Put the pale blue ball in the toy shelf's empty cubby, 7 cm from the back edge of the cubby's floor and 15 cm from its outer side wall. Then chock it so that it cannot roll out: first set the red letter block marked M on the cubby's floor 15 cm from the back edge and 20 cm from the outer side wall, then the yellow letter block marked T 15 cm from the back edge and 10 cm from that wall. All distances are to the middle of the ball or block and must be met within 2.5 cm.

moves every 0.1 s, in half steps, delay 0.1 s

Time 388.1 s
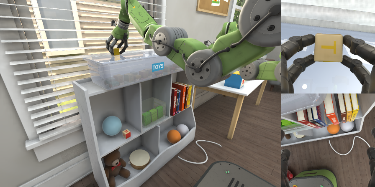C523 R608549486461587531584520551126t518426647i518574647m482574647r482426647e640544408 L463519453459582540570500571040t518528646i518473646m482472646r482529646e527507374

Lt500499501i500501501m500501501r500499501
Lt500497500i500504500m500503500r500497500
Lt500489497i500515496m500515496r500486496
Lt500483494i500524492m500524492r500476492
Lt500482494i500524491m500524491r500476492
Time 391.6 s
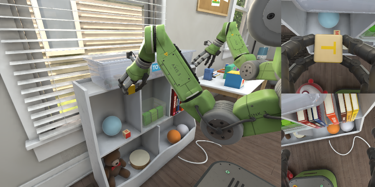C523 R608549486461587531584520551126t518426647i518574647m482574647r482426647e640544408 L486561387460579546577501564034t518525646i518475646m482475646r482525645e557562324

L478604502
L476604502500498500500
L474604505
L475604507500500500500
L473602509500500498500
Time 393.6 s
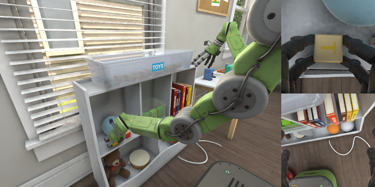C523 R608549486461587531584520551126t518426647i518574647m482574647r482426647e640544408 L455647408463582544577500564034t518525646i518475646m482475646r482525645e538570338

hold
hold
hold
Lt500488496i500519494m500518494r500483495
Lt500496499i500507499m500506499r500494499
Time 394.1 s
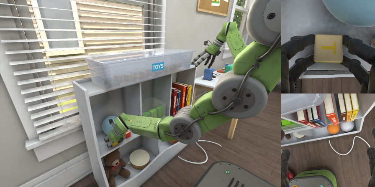C523 R608549486461587531584520551126t518426647i518574647m482574647r482426647e640544408 L455647408463582544577500564034t518525646i518475646m482475646r482525645e537570338

Lt500501500i500499500m500499500r500501500
Lt500501500i500499500m500499500r500501500
Lt500501500i500498500m500498500r500501500
Lt500502500i500498500m500498500r500502500
Lt500503500i500497500m500497500r500503500
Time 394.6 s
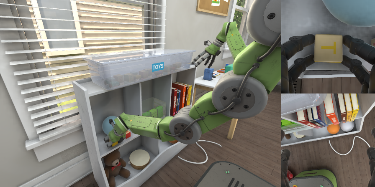C523 R608549486461587531584520551126t518426647i518574647m482574647r482426647e640544408 L455647408463582544577500564040t518528646i518472646m482472646r482528646e538570338

hold
Lt500502500i500497500m500498500
Lm500498500r500502500
L502496500t500501500i500498500
L508482490
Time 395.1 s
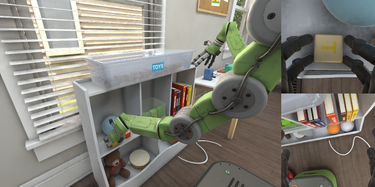C523 R608549486461587531584520551126t518426647i518574647m482574647r482426647e640544408 L455647408463582544577500564046t518531646i518469646m482469646r482531646e538570338

L517462481t500503500i500497500m500496500r500503500
L527442469t500509500i500491500m500491500r500509500
L532430462t500514501i500486501m500486501r500514501
L535422457t500517500i500483500m500483500r500517500
L535420457t500518500i500482500m500482500r500518500
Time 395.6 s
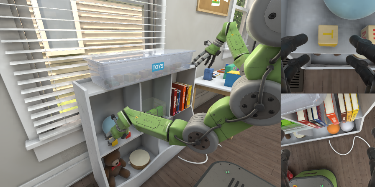C523 R608549486461587531584520551126t518426647i518574647m482574647r482426647e640544408 L462632399463582544577500564073t518545647i518456647m482456647r482544647e549573329

L532430462t500518500i500481500m500481500r500519500e538506473
L527442469t500517500i500481500m500481500r500519500e529504479
L515466481t500517500i500481500m500481500r500519500e514502489
hold
hold
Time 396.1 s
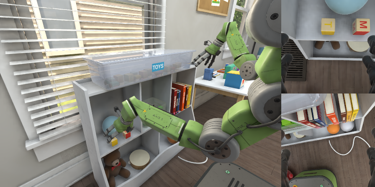C523 R608549486461587531584520551126t518426647i518574647m482574647r482426647e640544408 L468620393463582544577500564125t519570647i518429647m482429647r482571647e556574324

Lt500502500
hold
hold
hold
hold
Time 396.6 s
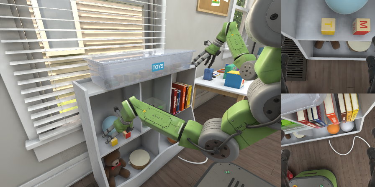C523 R608549486461587531584520551126t518426647i518574647m482574647r482426647e640544408 L468620393463582544577500564126t519574647i518426647m482426647r482574647e555574324

hold
hold
hold
hold
hold
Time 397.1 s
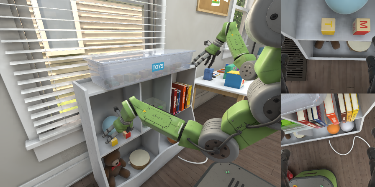C523 R608549486461587531584520551126t518426647i518574647m482574647r482426647e640544408 L468620393463582544577500564126t519574647i518426647m482426647r482574647e555574324

hold
hold
hold
hold
hold
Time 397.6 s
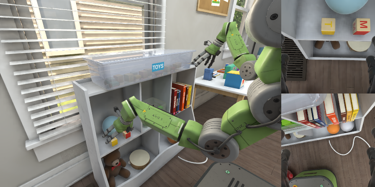C523 R608549486461587531584520551126t518426647i518574647m482574647r482426647e640544408 L468620393463582544577500564126t519574647i518426647m482426647r482574647e555574324

done
